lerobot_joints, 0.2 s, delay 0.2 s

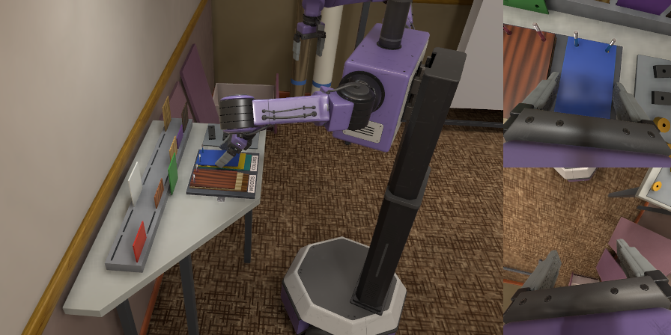R joints 156 73 34 129 75 105 -128, 383 -291 257, 0 0 -100, 62 79 0, 94. L joints 92 39 55 117 -117 -86 -36, 497 182 39, 55 22 -81, 38 -93 0, 88. Torso joints 776. Base. Camera -114 1199 935, 34 -70 -63, -89 -45 2
{"right_j1.pos": 156.2, "right_j2.pos": 72.6, "right_j3.pos": 33.7, "right_j4.pos": 129.1, "right_j5.pos": 75.0, "right_j6.pos": 104.7, "right_j7.pos": -127.8, "right_grip.pos": 100, "left_j1.pos": 92.5, "left_j2.pos": 39.4, "left_j3.pos": 54.5, "left_j4.pos": 116.8, "left_j5.pos": -117.0, "left_j6.pos": -86.4, "left_j7.pos": -36.1, "left_grip.pos": 93, "t1.pos": 776.1, "forward.pos": 0.0, "left.pos": 0.0, "turn_left.pos": 0.0}

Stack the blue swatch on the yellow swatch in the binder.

{"right_j1.pos": 156.3, "right_j2.pos": 72.7, "right_j3.pos": 33.7, "right_j4.pos": 129.1, "right_j5.pos": 75.0, "right_j6.pos": 104.7, "right_j7.pos": -127.8, "right_grip.pos": 100, "left_j1.pos": 92.5, "left_j2.pos": 39.4, "left_j3.pos": 54.5, "left_j4.pos": 116.8, "left_j5.pos": -117.0, "left_j6.pos": -86.4, "left_j7.pos": -36.1, "left_grip.pos": 100, "t1.pos": 776.1, "forward.pos": 0.2, "left.pos": 0.0, "turn_left.pos": 0.0}
